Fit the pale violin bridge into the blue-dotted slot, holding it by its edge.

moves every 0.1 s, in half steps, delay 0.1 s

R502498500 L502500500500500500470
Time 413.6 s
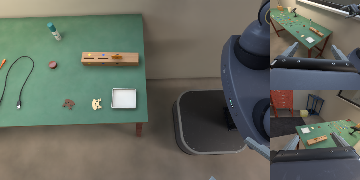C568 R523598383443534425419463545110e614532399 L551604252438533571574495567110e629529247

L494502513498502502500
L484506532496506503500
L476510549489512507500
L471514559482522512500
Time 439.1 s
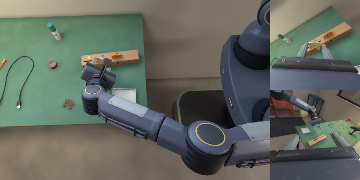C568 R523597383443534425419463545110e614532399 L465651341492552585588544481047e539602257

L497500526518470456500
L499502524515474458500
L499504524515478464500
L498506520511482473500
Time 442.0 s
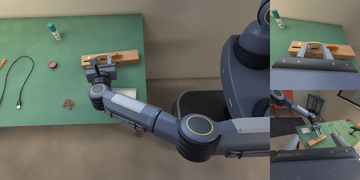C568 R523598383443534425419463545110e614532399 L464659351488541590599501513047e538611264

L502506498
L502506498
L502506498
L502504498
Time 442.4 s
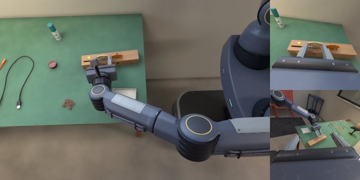C568 R523598383443534425419463545110e614532399 L464660351488541590599501513047e538612264

L502502498
L502502498
hold
hold
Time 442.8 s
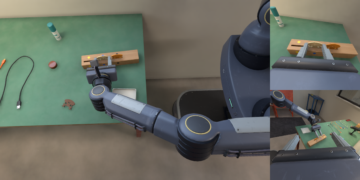C568 R523598383443534425419463545110e614532399 L463662351488541590599501513047e538613264

hold
L502498498500500502510
L502498498500500502506
hold
hold
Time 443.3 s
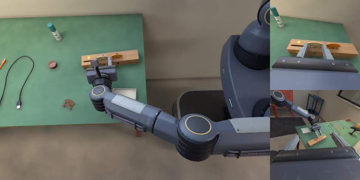C568 R523597383443534425419463545110e614532399 L463662351487541590599501513047e538613264

hold
hold
L505496495
L506492487
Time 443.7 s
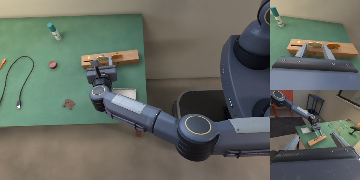C568 R523598383443534425419463545110e614532399 L464662351487541590599501513053e538613264

L507484475e502496470
L511474463e503484460
R502498496 L516460454500500500532
L525446449
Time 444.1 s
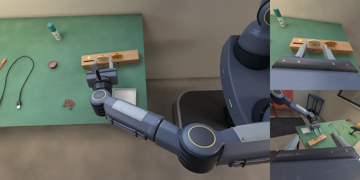C568 R522597383443534425419463545110e615533398 L465658345487541590599501513053e538611257

L527444449
L526446457
L522454466
L515468476
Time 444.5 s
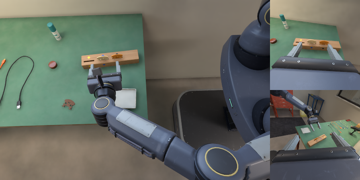C568 R523598383443534425419463545110e614532399 L470646335487542590599501514085e542599245

L510482485
L505492493
hold
hold
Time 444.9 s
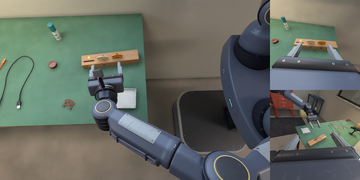C568 R523598383443534425419463545110e614532399 L471643332487541590599501514085e543595241

hold
hold
hold
hold
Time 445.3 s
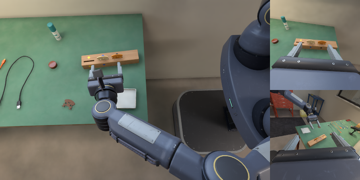C568 R523598383443534425419463545110e614532399 L471643332487541590599501513085e543595241

hold
hold
hold
hold
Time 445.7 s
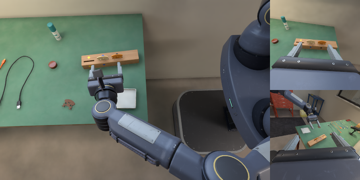C568 R523598383443534425419463545110e614532399 L471643332487541590599501513085e543596241

done
